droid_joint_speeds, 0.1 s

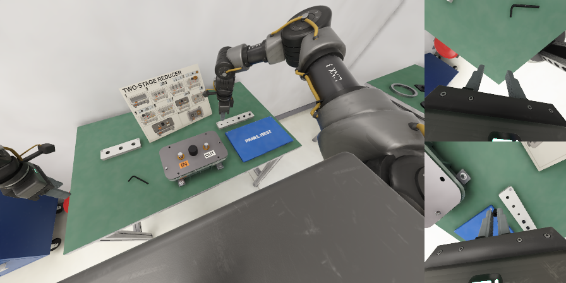R joints 101 27 -126 84 -60 12 -101, 587 -280 124, 1 0 -100, 93 -36 1, 11. L joints 114 56 -122 122 -73 5 95, 430 380 193, 0 -1 -100, -85 -53 0, 48. Torso joints 799. Base. Camera 117 -28 664, 53 -22 -82, -38 -92 0

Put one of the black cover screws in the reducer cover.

[0.15, -0.16, -0.08, 0.26, 0.10, 0.07, -1.04, 1.00, 0.00, -0.01, 0.00, 0.00, 0.00, 0.00, 0.01, 0.57, 0.000, 0.000, 0.000, 0.00]
